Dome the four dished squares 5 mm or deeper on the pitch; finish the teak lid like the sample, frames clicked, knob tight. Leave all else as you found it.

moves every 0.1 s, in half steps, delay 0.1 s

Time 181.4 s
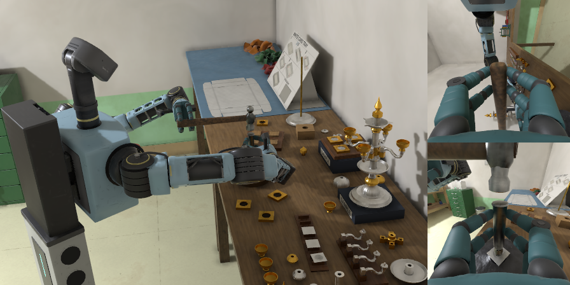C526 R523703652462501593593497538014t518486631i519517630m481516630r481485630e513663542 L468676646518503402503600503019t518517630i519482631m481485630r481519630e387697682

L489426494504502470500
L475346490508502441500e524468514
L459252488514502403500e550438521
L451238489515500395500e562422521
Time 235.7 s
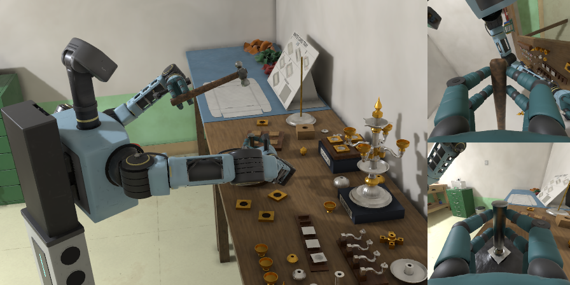C526 R523703652462501593593497538014t518486631i519517630m481516630r481485630e513664543 L468660645518500402525597505019t519517630i519482630m481484630r481519630e392691684

R498504498 L495508495502500502500e496502499
R497502495 L453276489516498417500e516448527
L433152490523498370500i501546462m501545464r501452460e553406536
R498500498 L447252490516500403500t499471484i501547462m501541467
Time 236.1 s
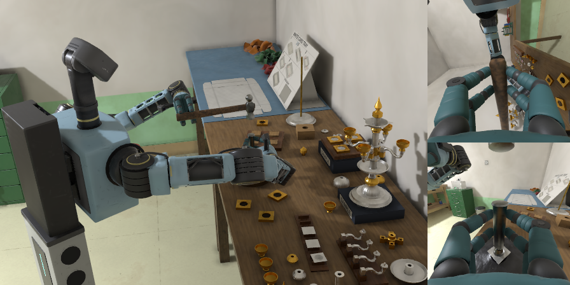C526 R523703652462501593593497538014t518486631i519517630m481516631r481485630e513663542 L468661646518500402524597505019t519517630i519482630m481486630r481520630e390695683

L491488495501502492500
L538716503485502577500i501546463m501544465r501451459e461566478
R500502500 L565850509478500626500e463588462
R498504498 L542752504485500591500
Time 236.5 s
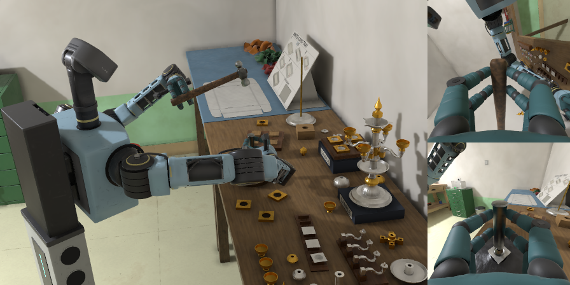C526 R523703652462501593593497538014t518486631i519517630m481516630r481485630e513664543 L468660645518500402525597505019t518517630i519482630m481484630r481519630e392691684

L493506495502500502500
R499502496 L453274491516498417500e518446527
R498500498 L433152490523498370500m501545464r501452460e553404536
L447252490516500403500m501542467
